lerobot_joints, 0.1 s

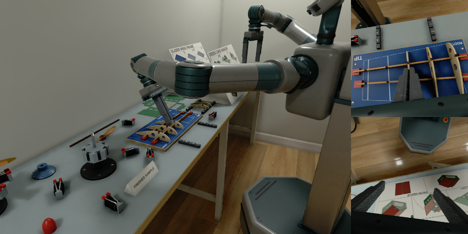R joints 113 31 -79 119 -62 100 -88, 442 -100 189, 0 0 -100, 0 100 0, 128. L joints 123 79 -123 93 112 -112 36, 397 570 36, -44 -16 -88, -34 94 0, 3. Torso joints 509. Base. Camera -282 1116 433, 69 -60 -40, -66 -75 -2
{"right_j1.pos": 112.7, "right_j2.pos": 30.8, "right_j3.pos": -79.1, "right_j4.pos": 118.5, "right_j5.pos": -61.7, "right_j6.pos": 99.6, "right_j7.pos": -87.9, "right_grip.pos": 100, "left_j1.pos": 123.0, "left_j2.pos": 78.7, "left_j3.pos": -123.2, "left_j4.pos": 93.5, "left_j5.pos": 112.1, "left_j6.pos": -112.0, "left_j7.pos": 35.9, "left_grip.pos": 3, "t1.pos": 508.8, "forward.pos": 0.0, "left.pos": 0.0, "turn_left.pos": 0.0}

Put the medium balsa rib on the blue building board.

{"right_j1.pos": 112.7, "right_j2.pos": 30.7, "right_j3.pos": -79.1, "right_j4.pos": 118.3, "right_j5.pos": -61.7, "right_j6.pos": 99.6, "right_j7.pos": -88.0, "right_grip.pos": 100, "left_j1.pos": 122.8, "left_j2.pos": 79.0, "left_j3.pos": -123.2, "left_j4.pos": 93.7, "left_j5.pos": 111.9, "left_j6.pos": -111.7, "left_j7.pos": 35.9, "left_grip.pos": 0, "t1.pos": 508.2, "forward.pos": 0.0, "left.pos": -0.1, "turn_left.pos": 0.0}
